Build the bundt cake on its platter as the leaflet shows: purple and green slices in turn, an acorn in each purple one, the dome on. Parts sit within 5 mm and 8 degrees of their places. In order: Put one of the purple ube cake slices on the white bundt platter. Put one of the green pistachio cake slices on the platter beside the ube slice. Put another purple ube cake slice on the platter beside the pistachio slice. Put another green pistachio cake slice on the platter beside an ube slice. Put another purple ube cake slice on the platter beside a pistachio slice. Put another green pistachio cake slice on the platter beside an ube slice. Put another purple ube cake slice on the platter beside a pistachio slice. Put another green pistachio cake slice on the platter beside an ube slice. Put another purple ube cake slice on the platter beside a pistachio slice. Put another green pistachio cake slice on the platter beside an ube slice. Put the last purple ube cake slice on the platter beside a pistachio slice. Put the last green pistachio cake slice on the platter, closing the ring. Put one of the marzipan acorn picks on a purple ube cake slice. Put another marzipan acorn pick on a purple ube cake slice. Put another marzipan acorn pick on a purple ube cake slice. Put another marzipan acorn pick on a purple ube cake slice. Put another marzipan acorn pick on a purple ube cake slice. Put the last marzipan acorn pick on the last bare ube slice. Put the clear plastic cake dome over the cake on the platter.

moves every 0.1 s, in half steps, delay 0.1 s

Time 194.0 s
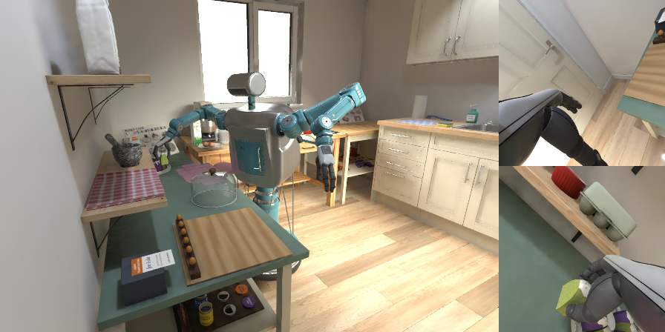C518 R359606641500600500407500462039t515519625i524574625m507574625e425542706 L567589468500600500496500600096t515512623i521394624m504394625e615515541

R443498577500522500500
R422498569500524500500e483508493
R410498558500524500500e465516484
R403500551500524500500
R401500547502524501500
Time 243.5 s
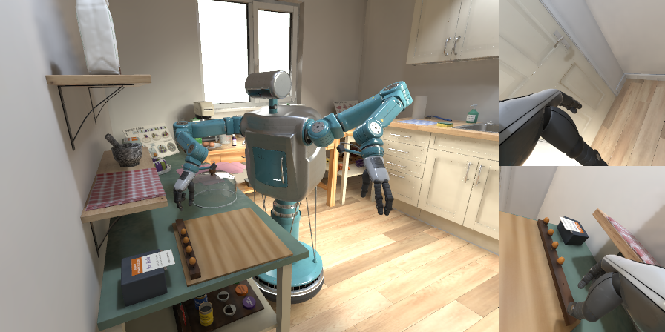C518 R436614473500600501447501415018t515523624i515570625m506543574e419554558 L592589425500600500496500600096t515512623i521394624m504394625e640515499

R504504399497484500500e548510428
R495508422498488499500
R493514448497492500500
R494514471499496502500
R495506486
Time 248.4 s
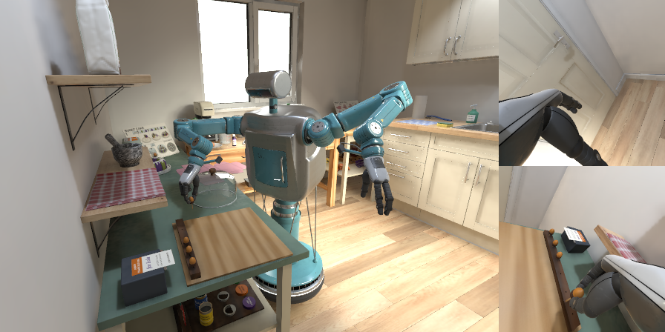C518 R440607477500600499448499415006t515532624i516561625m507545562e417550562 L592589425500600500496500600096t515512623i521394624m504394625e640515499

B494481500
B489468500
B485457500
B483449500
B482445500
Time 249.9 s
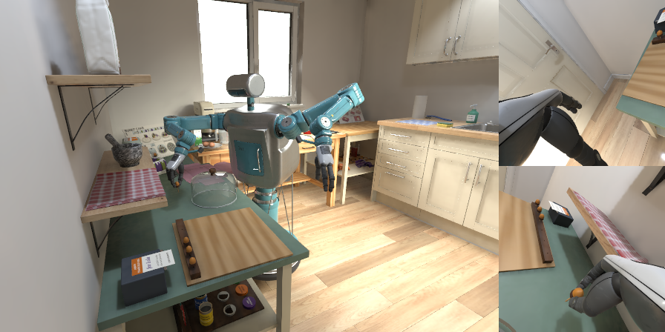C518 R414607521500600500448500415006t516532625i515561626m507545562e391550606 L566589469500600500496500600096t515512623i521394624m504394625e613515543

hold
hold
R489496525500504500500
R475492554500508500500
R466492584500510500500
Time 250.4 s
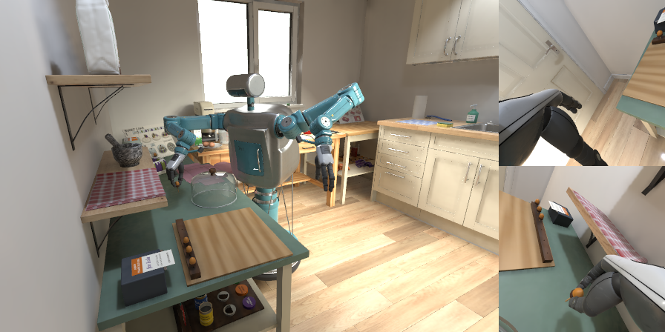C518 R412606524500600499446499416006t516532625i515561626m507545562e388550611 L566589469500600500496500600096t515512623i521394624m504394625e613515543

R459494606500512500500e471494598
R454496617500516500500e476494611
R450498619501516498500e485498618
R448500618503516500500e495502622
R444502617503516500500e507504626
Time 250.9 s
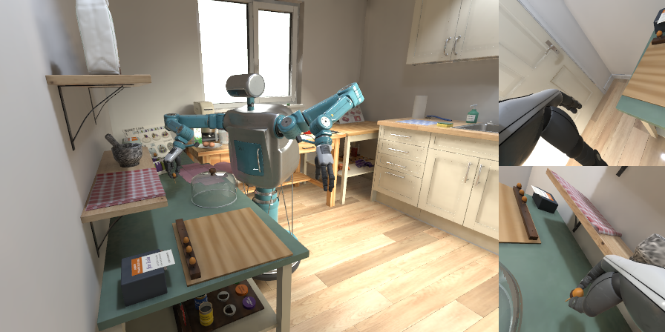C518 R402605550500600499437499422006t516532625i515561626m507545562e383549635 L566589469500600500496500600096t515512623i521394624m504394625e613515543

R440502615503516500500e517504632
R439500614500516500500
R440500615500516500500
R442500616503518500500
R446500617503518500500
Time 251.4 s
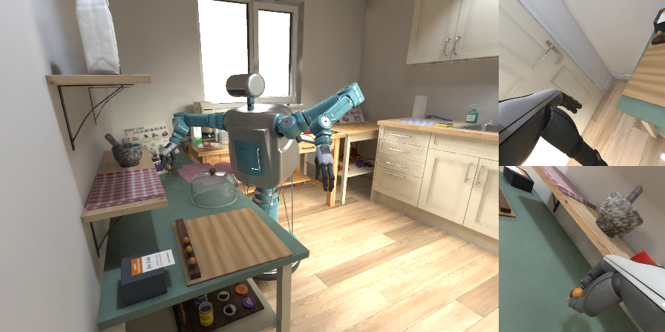C518 R386605581500600499426499432006t516532625i515561626m507545562e389551671 L566589469500600500496500600096t515512623i521394624m504394625e613515543

R449500617500516500500t500510497
R451500621500516500500e585512597
R455500623503518500500e589514585
R456500621502520501500e590514571
R455502619500520500500
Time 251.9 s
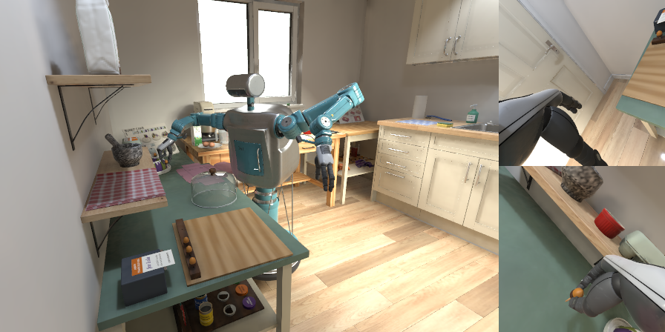C518 R372605613500600500416500445006t516532625i515561626m507545562e411554698 L566589469500600500496500600096t515512623i521394624m504394625e613515543

R451500618500520500500
R443500615502522501500e558502530
R431500608503522500500e533504516
R419500600501522498500e509504504
R406500587500522500500
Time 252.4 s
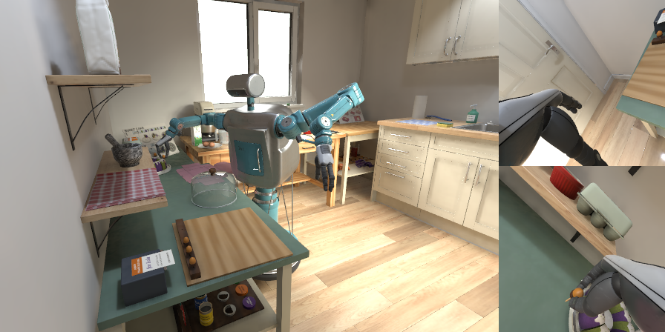C518 R358605644500600500407500462006t516532625i515561626m507545562e428555709 L566589469500600500496500600096t515512623i521394624m504394625e613515543

R396500575502522501500
R389500560502522501500
R383500548502522501500
R381500537502520501500
R388500524500518503500
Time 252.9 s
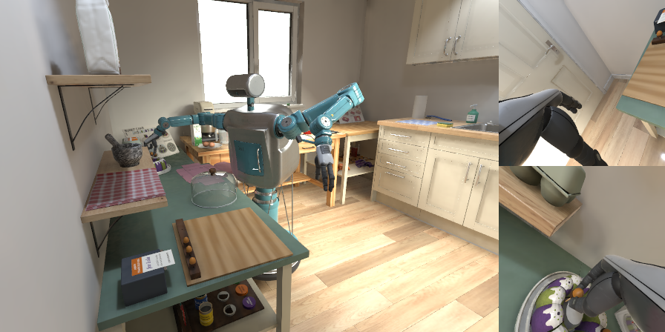C518 R330605664501600500402501482006t516532625i515561626m507545562e417554703 L566589469500600500496500600096t515512623i521394624m504394625e613515543

R413498513500514503500
R442498505
R468500499503504502500
R485502497
R494500498
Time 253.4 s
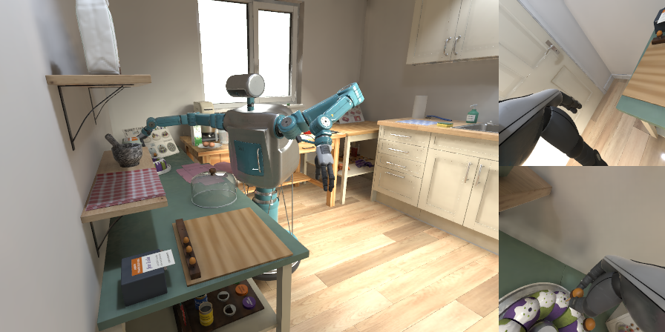C518 R310605668501600500400501492006t516532625i515561626m507545562e403553691 L566589469500600500496500600096t515512623i521394624m504394625e613515543

R498500499
R500500500499500502500
hold
hold
hold
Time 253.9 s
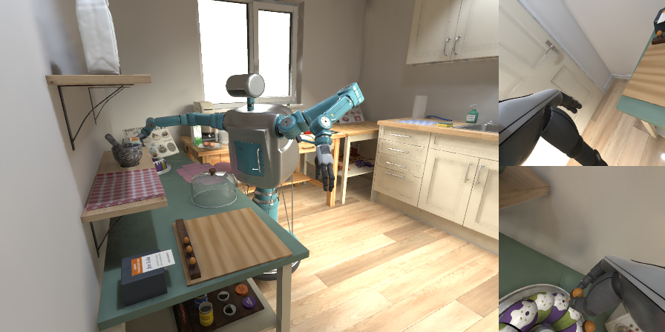C518 R309605668499600500400499492006t516532625i515561626m507545562e403553691 L566589469500600500496500600096t515512623i521394624m504394625e613515543

hold
hold
R502500497
hold
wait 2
R498504503498500506500t499510497
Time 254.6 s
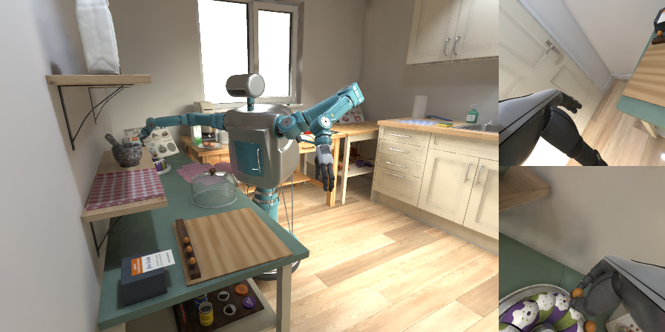C518 R309605667499600500400499492006t516532625i515561626m507545562e403553691 L566589469500600500496500600096t515512623i521394624m504394625e613515543

R498506503496500512500
R498510503496500509500
R500512500
R500516500
R500520500
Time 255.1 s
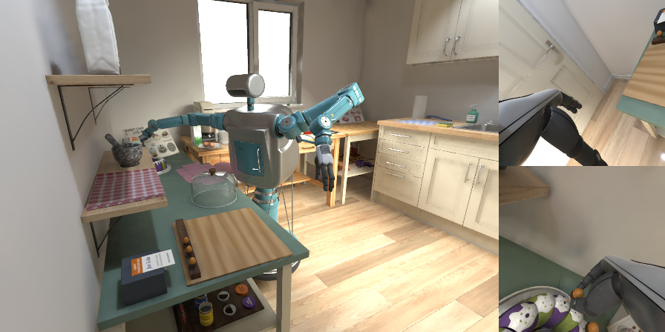C518 R309607668494600498401494492006t514532624i515561626m507545562e404553693 L566589469500600500496500600096t515512623i521394624m504394625e613515543

R500526500
R500530500
R500526500
R500520500
hold
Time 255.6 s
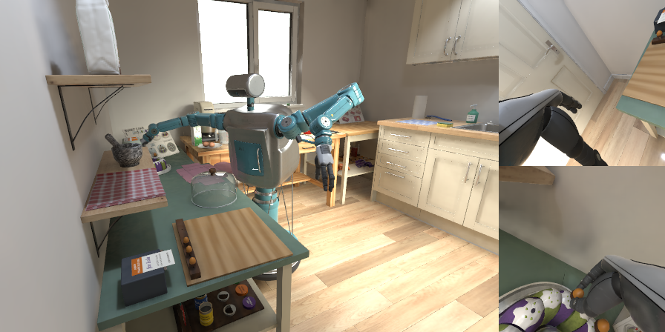C518 R309615668494600498401494492006t514532624i515561626m507545562e403553692 L566589469500600500496500600096t515512623i521394624m504394625e613515543

R500504500
Rt502510497
hold
hold
Rt501505499i501495499
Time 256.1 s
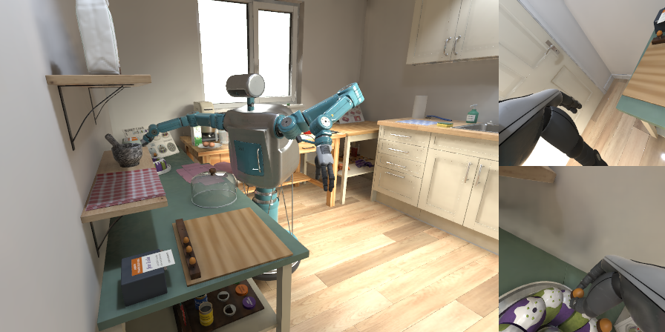C518 R309615668494600498401494492006t515532624i515561626m507545562e403553692 L566589469500600500496500600096t515512623i521394624m504394625e613515543

R500502500t499500500i500499500
Rt499499500i500501500
R500498500t500498500i500501500
R503476500t500498500i500502500
R510454497500498500500t500498500i500503500e514504515
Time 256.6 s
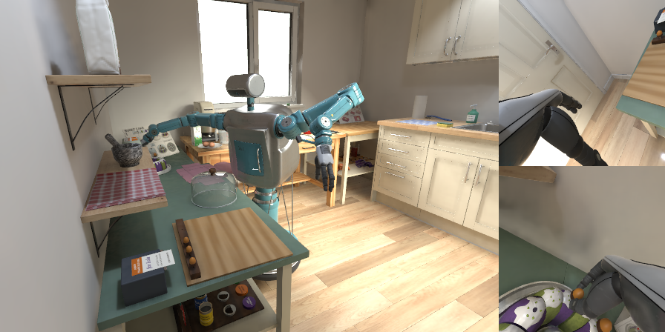C518 R309613668494600498401494492010t514529625i515563626m507545562e404553692 L566589469500600500496500600096t515512623i521394624m504394625e613515543

R541442491500494500500t500493500i499508500m500499504e534508535
R576442481500488500500t501495500i500506500
R603460474501484498500m500499508
R617482469501480498500m500499507
R620496459500478497500m499500506e572506543
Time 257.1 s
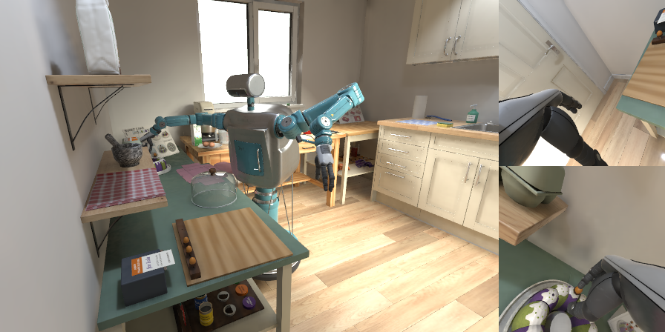C518 R326602663494600498402493483018t515524625i515570626m507543568e415554702 L566589469500600500496500600096t515512623i521394624m504394625e613515543

R617500449498478496500i500500499m499500502e568512535
R610502434500476497500m500500502e548504523
R601502420501474496500m500500502e529498514
R589500406501474496500e503496502
R574502396501474496500e477500491
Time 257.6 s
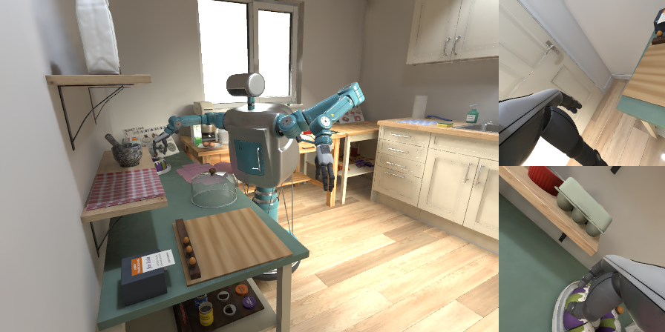C518 R355601647495600498408495462018t515524625i516570625m506543573e430555710 L566589469500600500496500600096t515512623i521394624m504394625e614515542

R561502386500474497500e452498477
R555502381500474497500e433496466
R549502379500476497500e420494454
R546500380500478497500e414492442
R546500380501480498500
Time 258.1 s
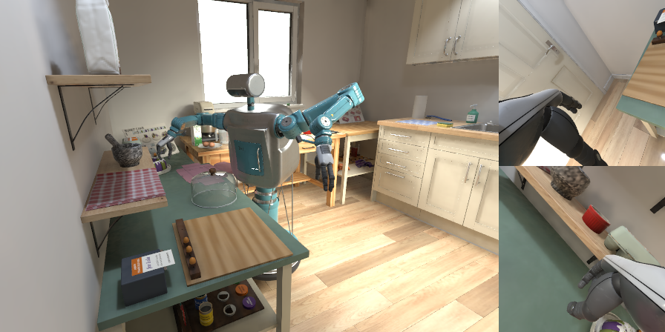C518 R371602616497600497418496442018t515524625i516570625m506543574e417555703 L566589469500600500496500600096t515512623i521394624m504394625e613515543

R549500382501480498500
R551500383500482500500
R552500385498484499500
R555502384498488499500
R557502385500490500500e441486370
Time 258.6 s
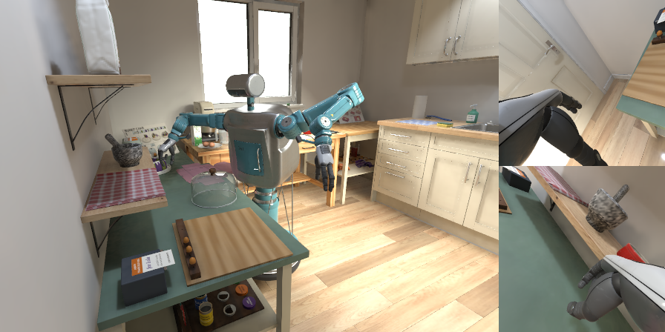C518 R384602584499600498429498430018t515524625i516570625m506543574e394552679 L566589469500600500496500600096t515512623i521394624m504394625e613515543

R557502385500490500500
R554506386500492500500
R550524391501494498500
R545538401501494498500e495512382
R531550434e502518420
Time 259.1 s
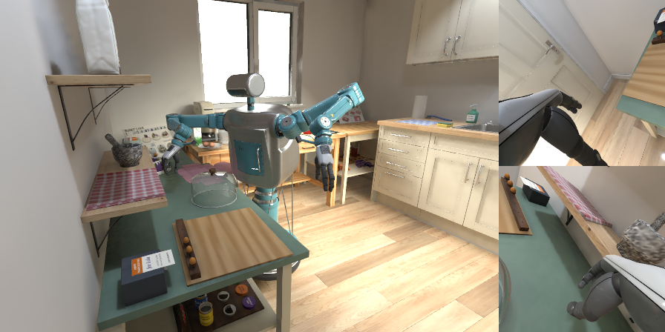C518 R400607552500600499434499425018t515524625i516570625m506543574e383551636 L566589469500600500496500600096t515512623i521394624m504394625e613515543

R516552467e502522460
R505534489
hold
hold
hold
hold
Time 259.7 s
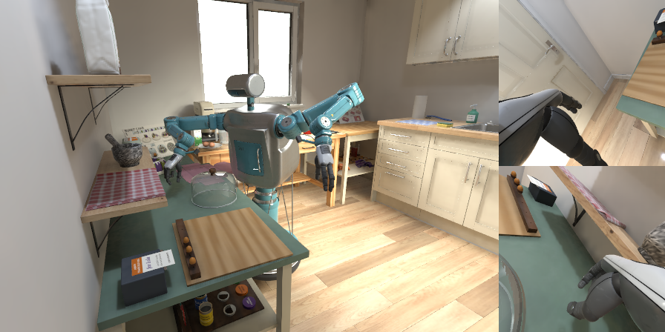C518 R402614547500600499435499424018t515524625i516570625m506543574e383554631 L566589469500600500496500600096t515512623i521394624m504394625e613515543

hold
B501503500
B504511500
B508523500
B513534500
B516544500
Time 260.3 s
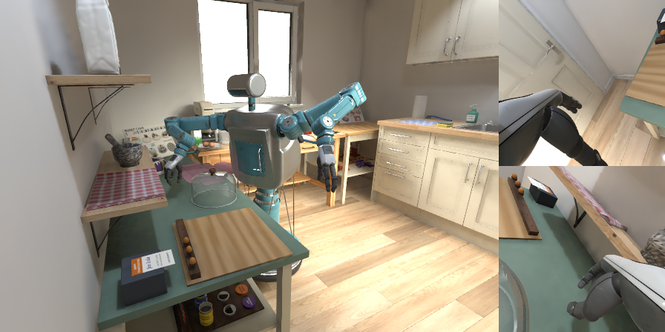C518 R406614541500600499435499424018t515524625i516570625m506543574e388554622 L569588463500600500496500600096t515512623i521394624m504394625e618515534

B519551500
B520555500
B521557500
B521557500
B521555500
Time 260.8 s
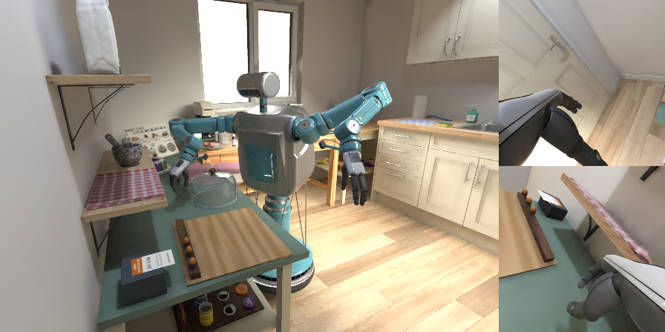C518 R421614513500600499435499424018t515524625i516570625m506543574e404554594 L585589435500600500496500600096t515512623i521394624m504394625e634515506

B519550500
B516542500
B512533500
B508523500
B504511500
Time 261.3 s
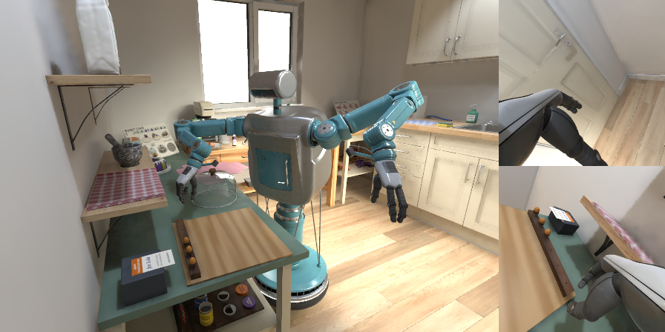C518 R434614491500600499435499424018t515524625i516570625m506543574e415554573 L598589412500600500496500600096t515512623i521394624m504394625e645515485

hold
hold
hold
hold
hold
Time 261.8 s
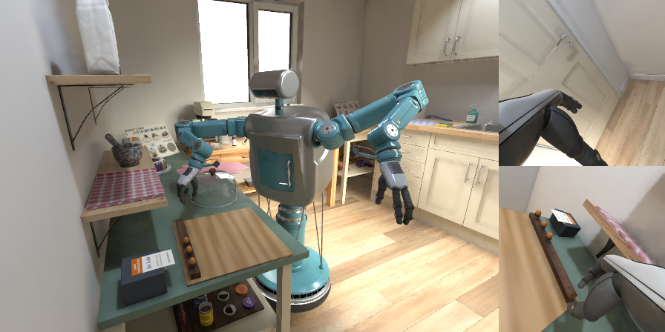C518 R434614490500600499435499424018t515524625i516570625m506543574e416554573 L598589411500600500496500600096t515512623i521394624m504394625e645515485

hold
R505500479500498500500
R512500457500494500500
R518500431500490500500
R523500415500486500500
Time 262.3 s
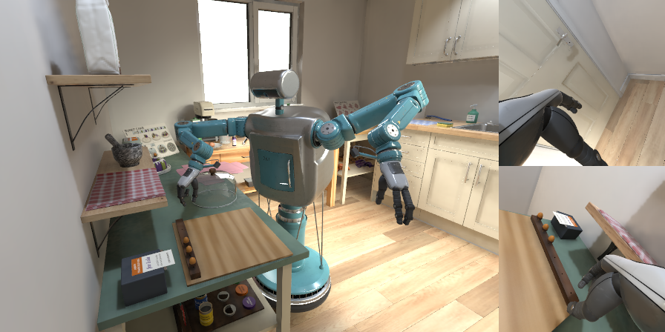C518 R436614483500600499437499422018t515524625i516570625m506543574e417555565 L598589411500600500496500600096t515512623i521394624m504394625e646515485

R527500406500484500500e525498415
R527500403500484500500e531496416
R525498402500484500500e536500420
R523498401500486500500e542504419
R513504401500486500500e546508424
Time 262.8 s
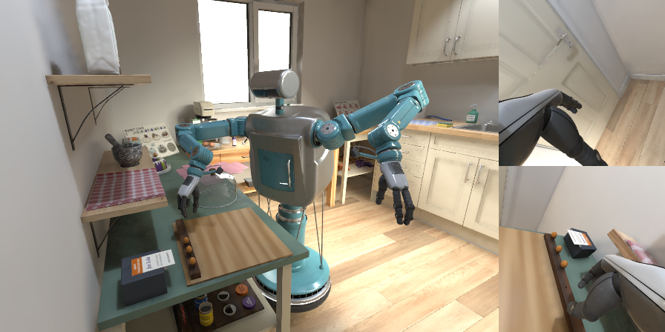C518 R443614458500600500449500414018t515524625i516570625m506543574e426555543 L598589411500600500496500600096t515512623i521394624m504394625e646515485

R500506406499486502500e547510433
R490512429497490500500e538512451
R487516453497494500500
R489514475
R495508489
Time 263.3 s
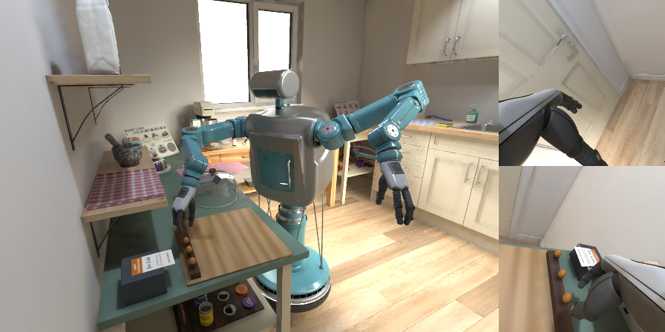C518 R443616439500600501457501410018t515524625i516570625m506543574e435557531 L598589411500600500496500600096t515512623i521394624m504394625e646515485

hold
hold
R497500500
hold
hold
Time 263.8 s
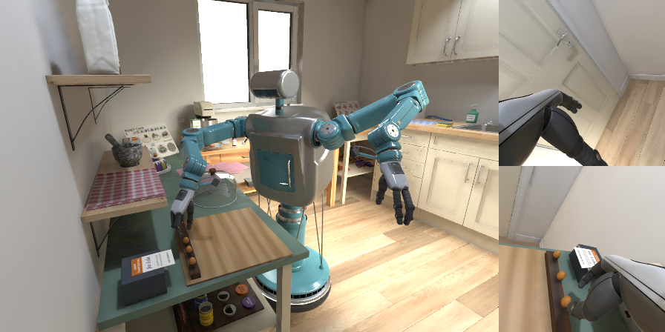C518 R442617438500600500457500410018t515524625i516570625m506543574e435558531 L598589411500600500496500600096t515512623i521394624m504394625e646515485

hold
hold
hold
R499500502
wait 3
R502514501
R502530501
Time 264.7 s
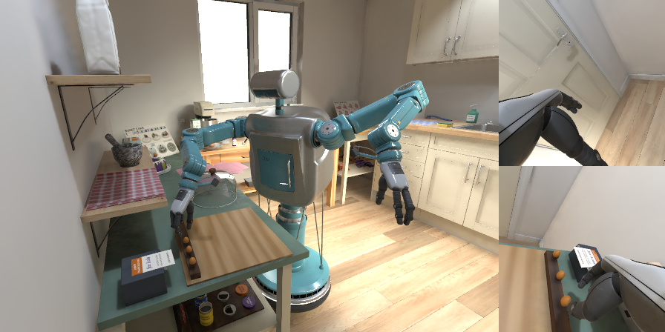C518 R442617438500600500457500410018t515524625i516570625m506543574e435558531 L598589411500600500496500600096t515512623i521394624m504394625e646515485

R500542500
R500546500t500503500i500498500
R500536500502500501500t500506500i500496500
R500522500
R500508500t500505500i500496500
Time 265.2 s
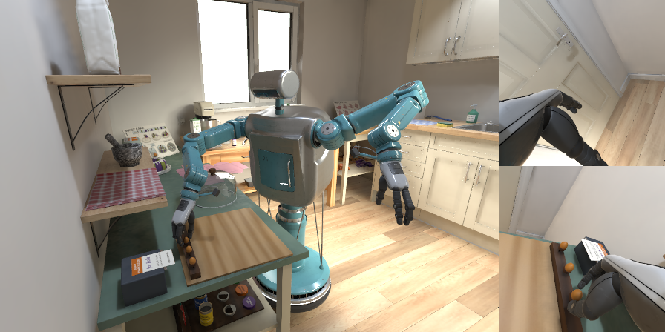C518 R442627438500600501457500410013t515527625i516568625m506543574e437563530 L598589411500600500496500600096t515512623i521394624m504394625e646515485

Rt500505500i500496500
R500500500i500496500
Rt500500499i500496500
Ri500496500
Rt500505499i500498499
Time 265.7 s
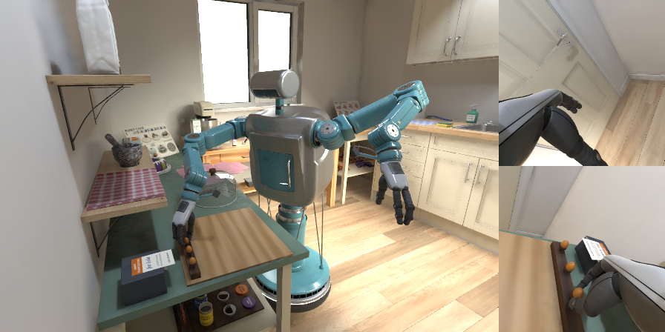C518 R442628438500600501457500410008t515530624i516563626m506543574e437564530 L598589411500600500496500600096t515512623i521394624m504394625e646515485

Rt500510498i500495498m500500498
R500490500t501514497i501492497m500500497
R500480500t501512497
R500466500t501510497i501491497m500500497
R502456501m500500497
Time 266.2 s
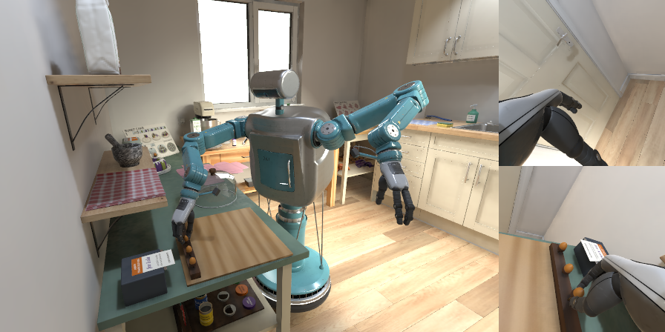C518 R442625438500600501457500410005t515533624i515563625m506543571e436563530 L598589411500600500496500600096t515512623i521394624m504394625e646515485

R508454503m500500497e492470504
R514460508m500500497e492470504
R523468517
R527472525m500500497
R516466532500502500500
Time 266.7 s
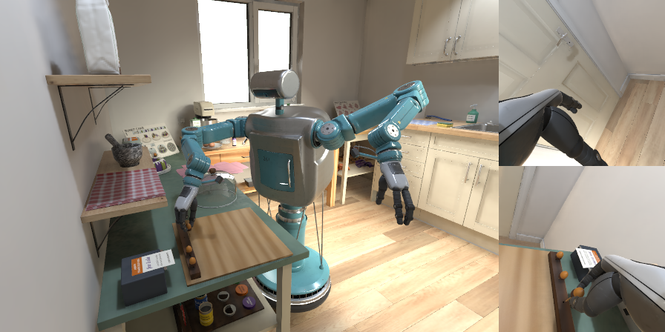C518 R446614441499600500457500410005t515533624i515562625m506544567e434556532 L598589411500600500496500600096t515512623i521394624m504394625e646515485

R500460544500506500500m500500497
R480464572501512498500
R465474598501518498500e449478579
R453486615501522498500m500501499e449482594
R446492617501522498500e456490601
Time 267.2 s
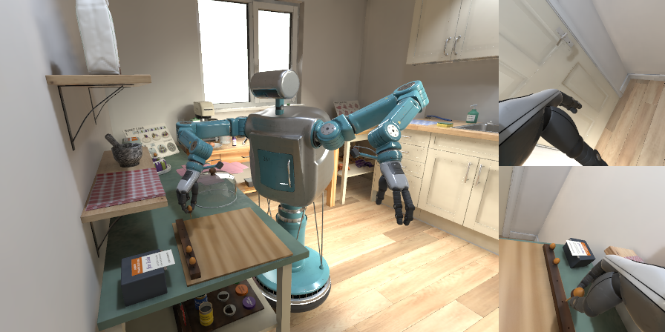C518 R440606463500600499446499416005t515533624i515562625m506544564e422550550 L598589411500600500496500600096t515512623i521394624m504394625e645515485

R444498617503522500500e463496604
R444500617503524500500e472498606
R444502617503524500500e479500613
R444502617503522500500e488500618
R445502619503522500500e498502618
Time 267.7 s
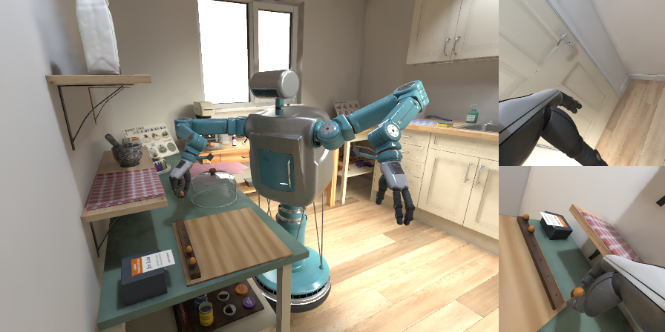C518 R426605494500600500430500429005t515533624i515562625m506545563e415550580 L598589411500600500496500600096t515512623i521394624m504394625e646515485

R445502619500522500500e509502623
R446502617500524500500
R446502617503524500500
R448500618503522500500
R449500617500522500500
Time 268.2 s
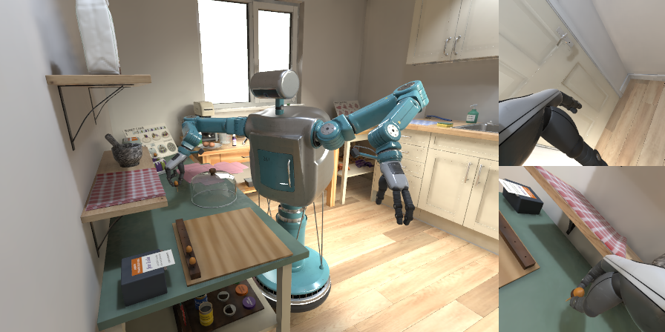C518 R412605523500600500417500444005t515533624i515562625m506545563e419551606 L598589411500600500496500600096t515512623i521394624m504394625e646515485

R449500617500522500500
R448502618503522500500
R448502618503524500500
R448500615500524500500e570508576
R446500617500522500500e572512565
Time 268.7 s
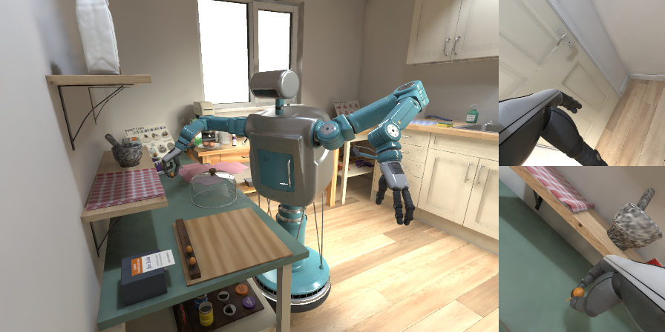C518 R397606557500600500407500464005t515533624i515562625m506545563e439553637 L598589411500600500496500600096t515512623i521394624m504394625e646515485

R446500617500522500500e569512555
R446500617502522501500
R448500615502524501500
R446500617500524500500
R446500617500522500500e534506518
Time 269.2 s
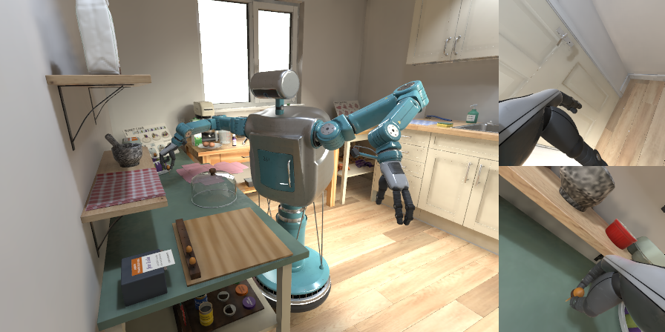C518 R384606586500600500401500483005t515533624i515562625m506545563e452555647 L598589411500600500496500600096t515512623i521394624m504394625e645515485

R446500617502522501500e525504513
R448502615502522501500e518504509
R448500615502522501500e508502503
R446500617502524501500e500502500
R446498617500524500500e491500496
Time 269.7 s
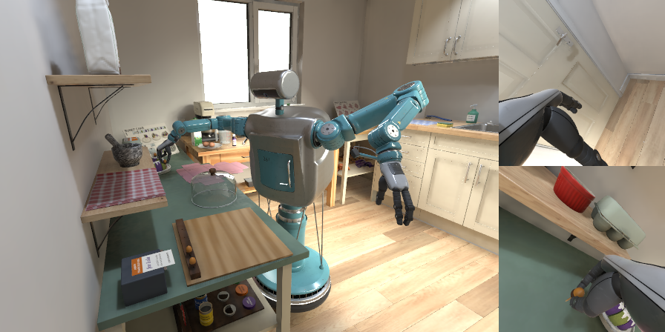C518 R368606620500600500400500506005t515533624i515562625m506545563e458555650 L598589411500600500496500600096t515512623i521394624m504394625e646515485

R449502617500522500500e482498491
R448500611502522501500e475500487
R453500605502520501500e466502482
R463500582502516501500
R473500554502512501500
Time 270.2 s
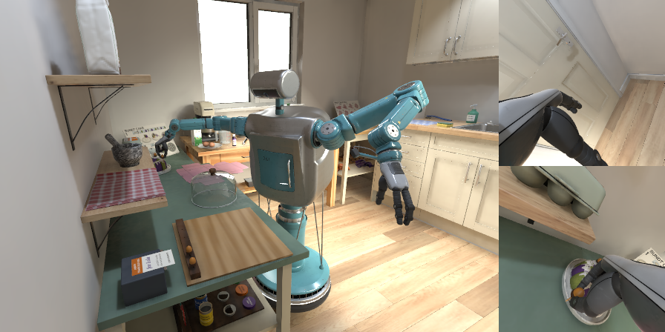C518 R357606647501600499403501523005t515533624i515562625m506545563e453556647 L598589411500600500496500600096t515512623i521394624m504394625e646515485

R487500525
R495500506t500509498
hold
R500500500502500501500
hold
